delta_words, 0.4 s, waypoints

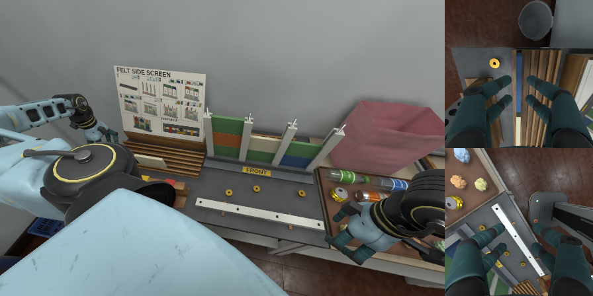R 287 425 67, 0 100 0, -65 0 -76, 42, tips 18 -29 131, 19 29 131, -19 29 131, -19 -29 131. L -491 539 423, 0 100 0, 18 0 98, 23, tips 19 20 131, 19 -19 131, -19 -19 131, -19 20 131. Base. Head 41 52. Camera 663, 0 79 61, 100 0 0

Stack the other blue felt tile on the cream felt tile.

R right 0t500500500i500500500m500500500r500499500 L right 2 down 41 close 9t500495499i500505500m500504500r500494500 B500500500
